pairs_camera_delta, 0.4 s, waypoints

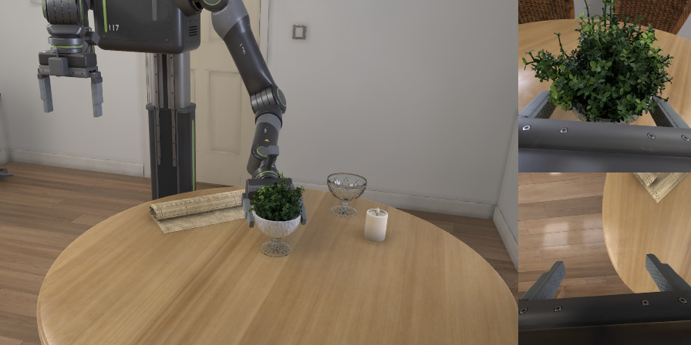R -406 -139 1082, -3 94 34, 97 11 -22, 110. L 41 106 1122, 17 63 -75, -98 3 -19, 110. Camera 548, 3 -94 -34

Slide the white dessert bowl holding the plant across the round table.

R: position x=+0 y=+0 z=+0 rotation rx=-0.1 ry=+0.0 rz=+0.0 | L: position x=+0 y=+0 z=-1 rotation rx=+0.3 ry=-0.1 rz=+0.2 grip=-12
